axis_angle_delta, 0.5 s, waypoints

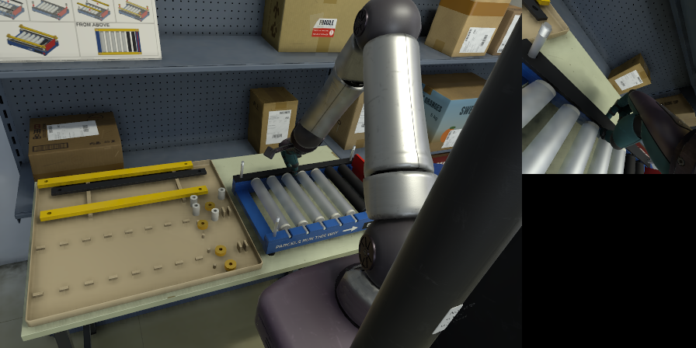R 610 -160 70, 1 -30 -95, 100 0 1, 9, tips 15 30 124, 16 63 125, 7 45 63, -10 43 56, -22 42 51. Base. Camera -157 358 710, 71 -38 -59, -39 -91 13

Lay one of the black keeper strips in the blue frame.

position: 0.0 0.1 1.2; rotation: -0.02 0.83 0.55 0.2; gripper: 1.7; thumb: 0.0 -0.5 0.0; index: -0.1 0.4 0.0; middle: 0.0 0.0 0.1; ring: 0.0 -0.1 0.1; little: 0.1 -0.1 0.1
base: 0.0 0.0 0.0
